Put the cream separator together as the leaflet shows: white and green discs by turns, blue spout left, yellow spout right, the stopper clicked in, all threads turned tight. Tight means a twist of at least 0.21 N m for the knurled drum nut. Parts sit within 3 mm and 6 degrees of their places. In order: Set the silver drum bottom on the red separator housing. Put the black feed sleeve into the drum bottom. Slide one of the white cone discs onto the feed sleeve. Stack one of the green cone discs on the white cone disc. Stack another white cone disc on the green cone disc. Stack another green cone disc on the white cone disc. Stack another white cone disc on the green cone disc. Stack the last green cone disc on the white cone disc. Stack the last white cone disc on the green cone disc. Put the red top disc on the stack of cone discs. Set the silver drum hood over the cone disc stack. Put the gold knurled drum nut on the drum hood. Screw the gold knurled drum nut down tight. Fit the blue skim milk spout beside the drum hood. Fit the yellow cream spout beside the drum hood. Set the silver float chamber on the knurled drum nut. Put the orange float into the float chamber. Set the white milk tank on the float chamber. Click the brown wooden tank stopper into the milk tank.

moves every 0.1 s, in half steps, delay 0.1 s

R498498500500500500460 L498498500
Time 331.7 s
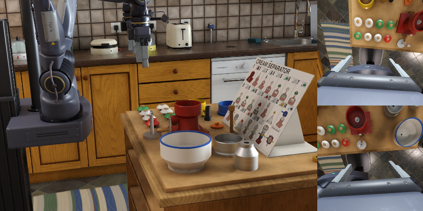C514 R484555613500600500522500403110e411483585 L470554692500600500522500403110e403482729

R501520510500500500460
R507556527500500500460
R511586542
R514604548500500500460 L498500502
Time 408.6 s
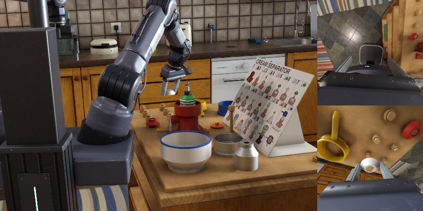C514 R508599693477594526426501432057e502504614 L405554642500600500600500500110e354482584

R528436389
R528440391
R528438391
R525438392
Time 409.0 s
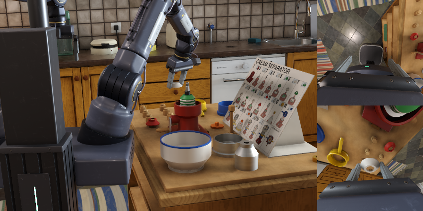C514 R514588673477594526426501432057e503493597 L405554642500600500600500500110e354482584

R528440391
R530444385
R528452387
R524478402
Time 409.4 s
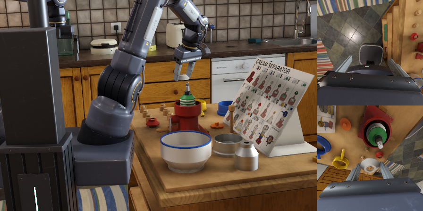C514 R520576649477594526427501432057e500485576 L405554642500600500600500500110e354482584

R519500424
R511508459
hold
hold
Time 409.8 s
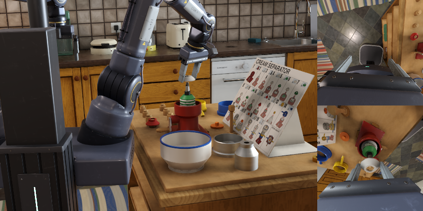C514 R524575636477594525427500432057e497483565 L405554642500600500600500500110e354482585

hold
R498516500
R498536500
R498554498
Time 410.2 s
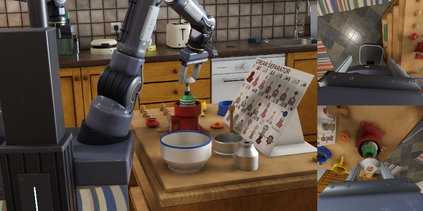C514 R524579637477594525427500432057e498484567 L405554642500600500600500500110e354482585

R498562498
R498554498
R498536498
R498516498
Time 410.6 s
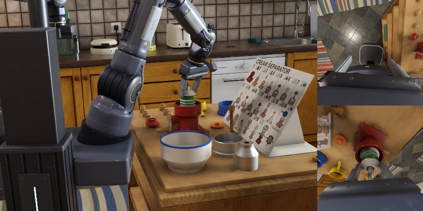C514 R524591637477594525427500432057e501485574 L405554642500600500600500500110e354482584

hold
R498498498
hold
hold
hold
R498498500
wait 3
